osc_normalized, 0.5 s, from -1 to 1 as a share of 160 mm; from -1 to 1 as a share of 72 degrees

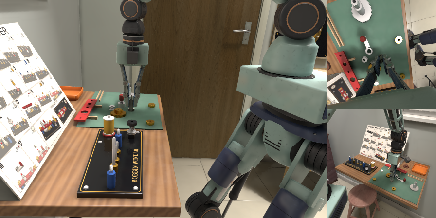R 366 -294 844, 0 0 -100, -91 41 0, 12. Base. Camera 689 492 1137, -46 -81 -35, -88 47 7

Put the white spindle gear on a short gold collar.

[0.112, 0.206, 0.398, 0.000, 0.000, 0.000, 0.87, 0.000, 0.000, 0.000]
